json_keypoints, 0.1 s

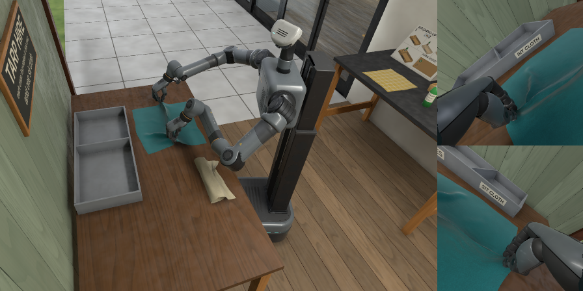R 669 -274 54, -1 4 -100, 95 30 0, 0, tips 16 36 124, 24 49 124, 6 53 125, -13 47 121. L 561 48 54, 0 -3 -100, -95 -30 1, 0, tips 16 -38 124, 24 -52 125, 6 -50 124, -13 -47 121. Base. Camera 437 1238 1129, -7 -72 -69, -100 3 7
{"right": {"points": [670.2, -277.9, 174.1, 659.2, -276.6, 54.2, 678.3, -270.6, 54.2], "thumb": [16.1, 35.6, 123.8], "index": [23.7, 49.3, 124.5], "middle": [5.6, 52.8, 125.1], "ring": [-12.6, 47.5, 121.1]}, "left": {"points": [561.1, 52.0, 174.2, 551.8, 45.5, 54.4, 570.9, 51.5, 54.2], "thumb": [15.9, -38.2, 123.7], "index": [23.9, -51.9, 125.3], "middle": [5.6, -49.6, 123.5], "ring": [-12.6, -47.3, 121.2]}, "base": [0.0, 0.0, 0.000]}

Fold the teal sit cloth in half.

{"right": {"points": [688.8, -271.7, 217.9, 676.9, -270.8, 98.1, 695.9, -264.7, 97.9], "thumb": [23.1, 77.3, 100.9], "index": [21.8, 25.9, 111.9], "middle": [5.6, 39.8, 117.6], "ring": [-13.0, 47.3, 121.1]}, "left": {"points": [579.5, 56.4, 218.4, 569.7, 50.7, 98.6, 588.8, 56.6, 98.4], "thumb": [23.4, -78.4, 101.2], "index": [21.8, -25.9, 112.0], "middle": [5.6, -39.8, 118.5], "ring": [-12.1, -47.3, 121.2]}, "base": [-0.1, 0.0, 0.000]}
